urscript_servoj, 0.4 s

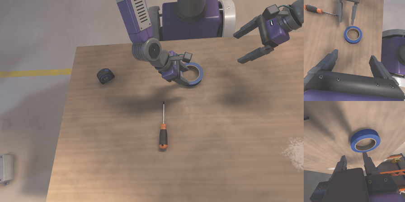R joints 9 69 0 76 23 39 63, 538 -69 547, 0 57 -82, -100 0 0, 50. L joints 8 49 -6 98 30 40 54, 478 118 635, 0 -57 -82, -100 0 0, 94. Torso joints 12. Camera 824 -125 1122, -30 -12 -95, -2 99 -12
servoj([0.1539, 1.2084, 0.0072, 1.3243, 0.3964, 0.6865, 1.0993]) # right
rq_move(119) # right
servoj([0.1333, 0.8521, -0.0990, 1.7159, 0.5307, 0.6998, 0.9394]) # left
rq_move(0) # left
set_torso([0.012])

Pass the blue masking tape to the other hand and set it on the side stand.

servoj([0.2067, 1.0576, -0.0146, 1.3706, 0.3770, 0.8080, 1.0815]) # right
rq_move(10) # right
